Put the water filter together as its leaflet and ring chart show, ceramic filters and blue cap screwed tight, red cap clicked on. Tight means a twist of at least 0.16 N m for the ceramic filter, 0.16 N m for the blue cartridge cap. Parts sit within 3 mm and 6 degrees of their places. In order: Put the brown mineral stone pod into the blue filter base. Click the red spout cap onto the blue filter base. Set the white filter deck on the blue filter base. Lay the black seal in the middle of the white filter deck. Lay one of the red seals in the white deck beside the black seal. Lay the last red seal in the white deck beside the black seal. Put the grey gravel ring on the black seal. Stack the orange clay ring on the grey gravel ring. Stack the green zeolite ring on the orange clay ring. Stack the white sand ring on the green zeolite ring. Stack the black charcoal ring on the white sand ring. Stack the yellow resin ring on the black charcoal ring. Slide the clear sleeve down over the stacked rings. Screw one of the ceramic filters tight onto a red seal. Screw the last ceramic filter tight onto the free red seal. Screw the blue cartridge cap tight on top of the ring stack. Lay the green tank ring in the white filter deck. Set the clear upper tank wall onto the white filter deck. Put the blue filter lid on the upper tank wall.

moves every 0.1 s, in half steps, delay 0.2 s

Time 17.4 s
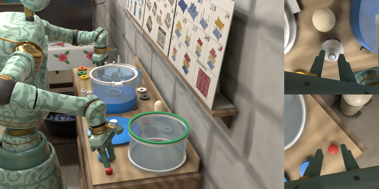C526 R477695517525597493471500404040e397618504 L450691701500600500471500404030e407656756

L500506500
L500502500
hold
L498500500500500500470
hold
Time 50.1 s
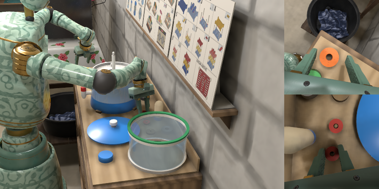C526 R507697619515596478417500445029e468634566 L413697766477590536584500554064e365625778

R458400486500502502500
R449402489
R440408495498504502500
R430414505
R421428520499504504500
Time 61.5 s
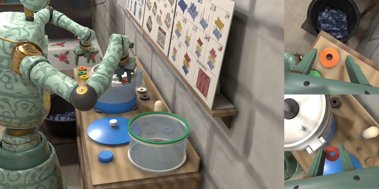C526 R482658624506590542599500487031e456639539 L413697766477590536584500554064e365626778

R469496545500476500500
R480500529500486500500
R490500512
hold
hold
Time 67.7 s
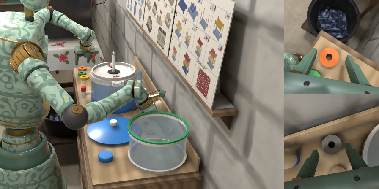C526 R528699591557582509515500401059e445659536 L413697766477590536584500554064e365625778

R516516503
R520522504
R520520502
R516514503
R510508502
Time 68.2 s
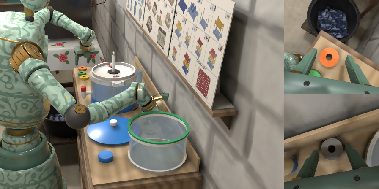C526 R532704591556582508514500401059e447660539 L413697766477590536584500554064e365625778

R504504501
hold
hold
R500498500500500500484
hold
hold
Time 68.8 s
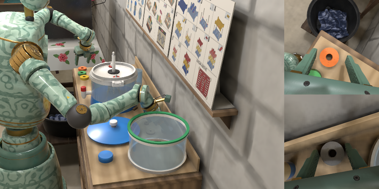C526 R534705592556582508514500401049e447661541 L413697766477590536584500554064e365625778

R498500500
R498500500500500500494
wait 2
R500488500500500500490
R498474500
R491462504
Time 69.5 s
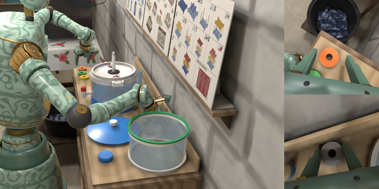C526 R534704592556582508514500401048e447661541 L413697766477590536584500554064e365625778

R484456509500502500500
R472446517500506500500
R458440527500506502500
R447434535500508502500
R438426541500508502500
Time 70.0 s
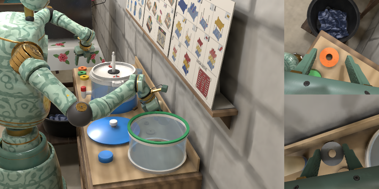C526 R526690596557582506511500401048e448657539 L413697766477590536584500555064e365625778

R431426546500508502500
R428428548499508504500
R426430549499508504500
R426432551500506502500
R423434553500506502500
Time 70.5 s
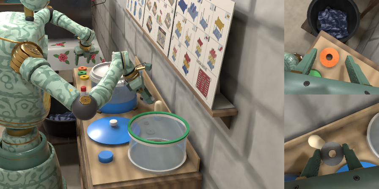C526 R510672608556583502504500400048e454650542 L413697766477590536584500555064e365625778

R423436555499506504500
R422438557499506504500
R421440557499508504500
R419440556500508502500
R419442556500506502500
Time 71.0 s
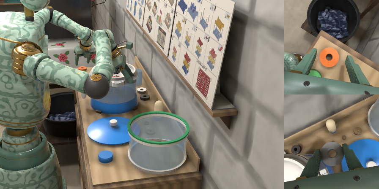C526 R489655622556583499498500400048e465629554 L413697766477590536584500554064e365625778

R418446560498506502500e506374576
R421448565498506502500e494378586
R428452572500506502500
R432458581500506500500
R446468586500506498500
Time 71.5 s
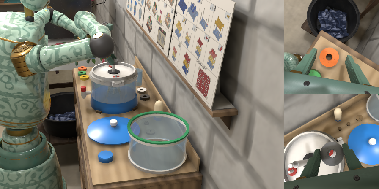C526 R469641639556583495492499400048e465598575 L413697766477590536584500554064e365625778

R460474584500504498500
R474482564
R487490540502502500500
R494496519e498504520
hold
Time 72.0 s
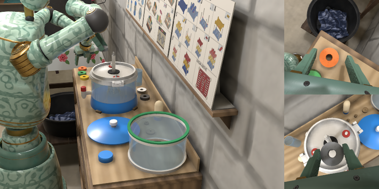C526 R459635658556582493488499401048e459586596 L413697766477590536584500554064e365625778

hold
hold
R513500498
R527500497
R542502493
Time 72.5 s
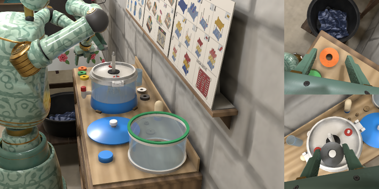C526 R461635659556582493488500401048e460587597 L413697766477590536584500554064e365625778

R550502493
R544504494
R533508496
R516514499
R504518499
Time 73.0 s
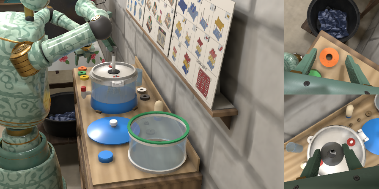C526 R471636657556582493488500401048e463594593 L413697766477590536584500554064e365625778

R498518500
R498518500
R498522500e508522501
R500526500
R500538500
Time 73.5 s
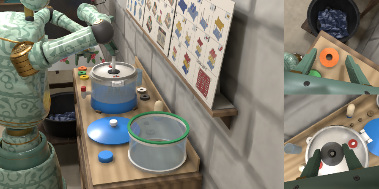C526 R472642657556582493488500401048e465598593 L413697766477590536584500554064e365625778

R498552498 L498502500
R498562498 L498512498498498500500
R500562500 L499522496
R500550500e510548502 L499530496
R498536500 L498532498
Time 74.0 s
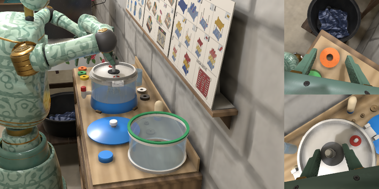C526 R472656657556582493488500401048e468608594 L413699766477591535583500555064e365626778

R498524500 L500524500
R498512500 L498514500
R498504500 L498506498
hold
hold
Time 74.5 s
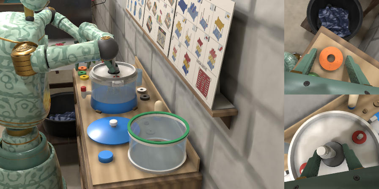C526 R472662657556582493488500401048e469614594 L413705765477591535583500555064e367627778

R500500498500500500514 L500500500500500500478
R500500498500500500511
R500498500
hold
R498498500
